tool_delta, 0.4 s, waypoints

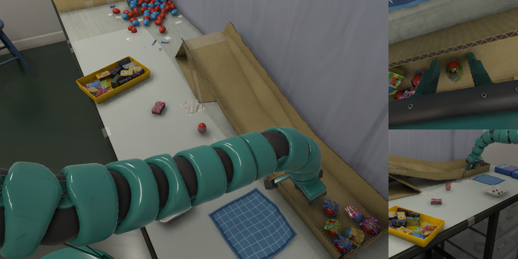R 303 708 435, 32 94 14, -41 0 91, 48. Camera 732, 0 72 69, 100 1 0

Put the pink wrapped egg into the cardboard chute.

R499502500
